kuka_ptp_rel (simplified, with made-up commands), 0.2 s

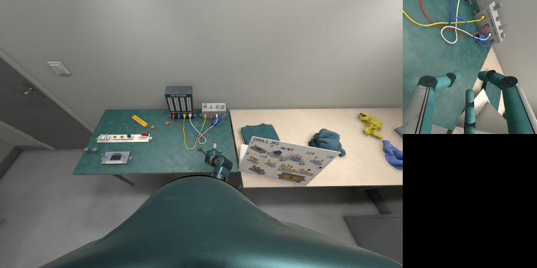R joints 28 -4 98 36 -75 25, 493 -125 933, 76 -26 -59, 8 -87 48, 39, tips 0 -28 153, 24 14 153, -24 14 152. Torso joints 832. Base. Camera 101 -4 1714, 55 -4 -83, -7 -100 0

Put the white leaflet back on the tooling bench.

PTP_REL {A1 0.99, A2 2.49, A3 0.08, A4 -4.06, A5 -6.58, A6 -4.89}
GRIP(41.0)
SET_base({forward -0.4, left 0.0, turn_left -0.04})
